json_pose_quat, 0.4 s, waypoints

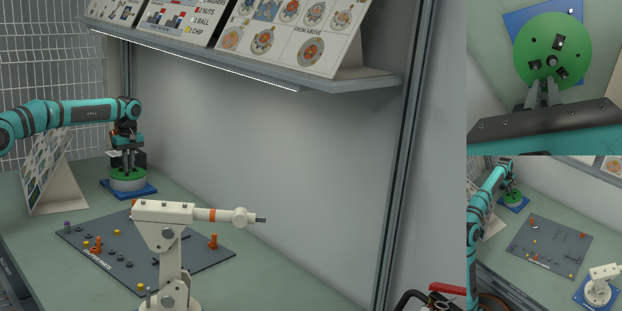R 883 6 77, 0 0 -100, -95 32 0, 14. Base. Camera -455 -1405 797, 78 54 -33, 58 -81 4
{"arm": {"position": [0.883, 0.006, 0.077], "rotation": [0.000, 0.584, -0.812, 0.003], "gripper": 0.014}, "base": [0.000, 0.000, 0.000]}

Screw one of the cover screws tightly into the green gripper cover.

{"arm": {"position": [0.883, 0.006, 0.078], "rotation": [0.000, 0.906, -0.423, 0.001]}}
